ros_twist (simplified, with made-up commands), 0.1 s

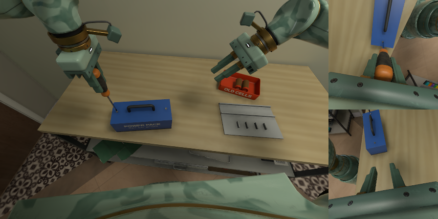R 455 -212 228, 0 66 -76, 100 0 0, 30. L 424 160 246, 0 0 -100, -100 7 0, 29. Base. Camera 143 -6 522, 54 -5 -84, -9 -100 0

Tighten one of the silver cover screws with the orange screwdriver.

right_twist: {linear: {x: 0.000, y: 0.000, z: 0.000}, angular: {x: 0.00, y: 0.00, z: 0.00}}
right_gripper: {position: 0.030}
left_twist: {linear: {x: -0.007, y: -0.004, z: 0.000}, angular: {x: 0.00, y: -0.04, z: 2.16}}
left_gripper: {position: 0.000}
cmd_vel: {linear: {x: 0.000, y: 0.000}, angular: {z: 0.00}}
